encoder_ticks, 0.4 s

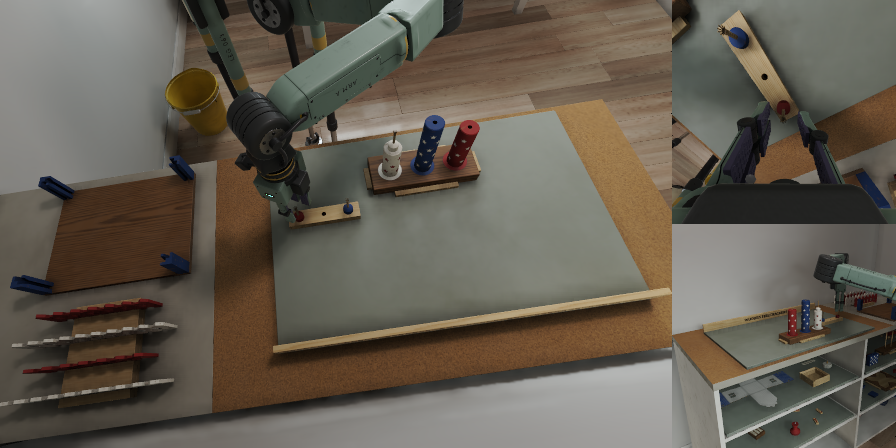R joints -29 105 84 114 74 89 61, 613 -216 90, 0 0 -100, 56 -83 0, 36. Torso joints 617. Base. Camera 935 -267 682, -37 15 -92, 54 84 -8
1715,3241,3008,3340,2894,3062,2743,36,617,0,0,2048

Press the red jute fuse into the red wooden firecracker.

1717,3213,3053,3356,2938,3029,2733,32,618,0,0,2048
